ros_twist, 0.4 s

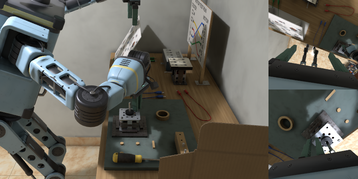R 451 -264 98, 1 0 -100, -66 -75 -1, 16. L 482 46 375, 0 0 -100, 0 -100 0, 110. Base. Camera 233 -1248 734, 18 86 -48, 98 -19 3

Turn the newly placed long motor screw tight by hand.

right_twist: {linear: {x: 0.000, y: 0.000, z: -0.001}, angular: {x: -0.01, y: -0.01, z: 2.08}}
right_gripper: {position: 0.016}
left_twist: {linear: {x: 0.000, y: 0.000, z: 0.000}, angular: {x: 0.00, y: 0.00, z: 0.00}}
left_gripper: {position: 0.110}
cmd_vel: {linear: {x: 0.000, y: 0.000}, angular: {z: 0.000}}
